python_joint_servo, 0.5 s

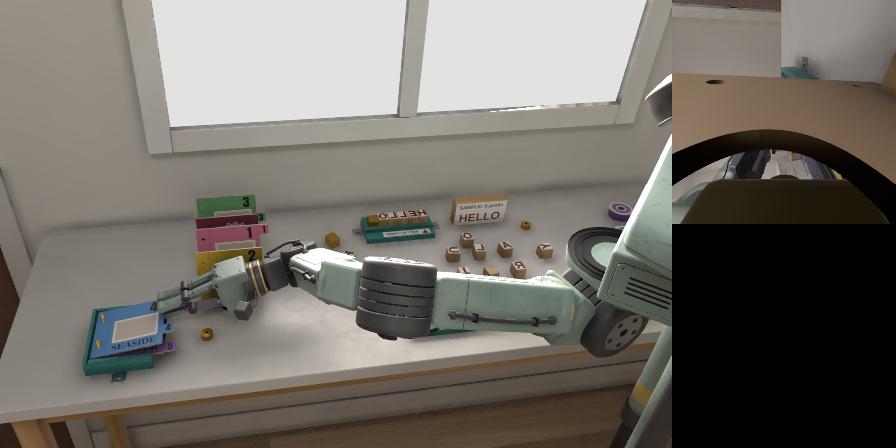R joints -58 112 119 106 155 79 150, 860 287 55, 66 72 -22, -16 -15 -98, 14. Torso joints 574. Base. Camera 183 800 815, 44 -68 -58, -83 -56 2
arm.servo_j([-1.012, 1.958, 2.073, 1.849, 2.710, 1.385, 2.617])
arm.gripper.move(0.014)
torso.move(0.574)
base.move(0.000, 0.000, 0.000)

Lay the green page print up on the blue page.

arm.servo_j([-1.100, 1.986, 1.929, 2.093, 2.693, 1.567, 2.406])
